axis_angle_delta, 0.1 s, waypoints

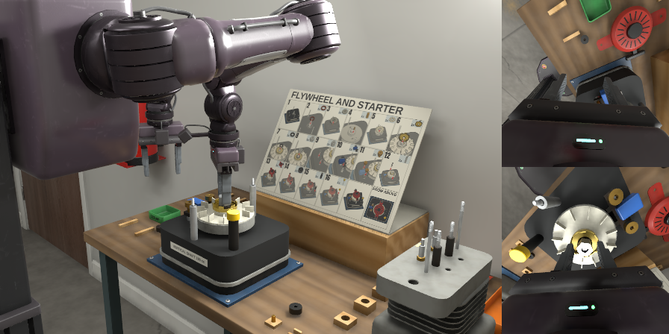R 419 -3 180, 0 0 -100, 55 84 0, 42. L 399 207 198, 0 0 -100, 86 -51 0, 68. Base. Camera -332 -818 598, 68 66 -30, 70 -72 0

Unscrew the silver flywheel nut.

right position: 0.0 -0.1 -0.1; rotation: 0.00 0.01 -1.00 15.6
left position: 0.0 -0.1 0.0
base: 0.0 0.1 0.0
